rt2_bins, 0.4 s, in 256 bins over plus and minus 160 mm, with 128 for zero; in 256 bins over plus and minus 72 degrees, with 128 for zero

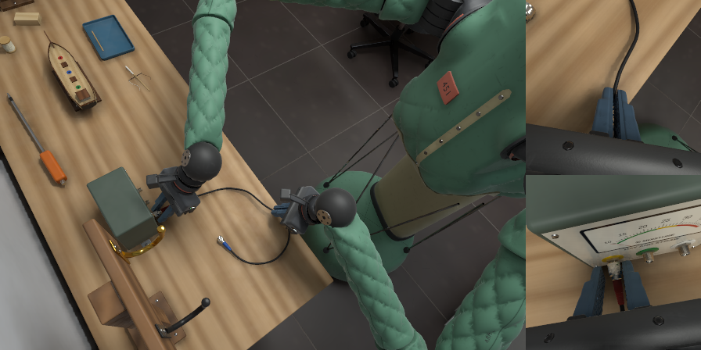R 841 4 39, 57 17 -80, 35 -94 5, 23. L 545 66 38, 39 -36 -85, -68 -73 0, 4. Camera 764 326 897, -22 -39 -90, -96 26 12

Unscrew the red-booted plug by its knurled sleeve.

0 128 126 128 189 149 134 202 128 127 128 128 128 128 255
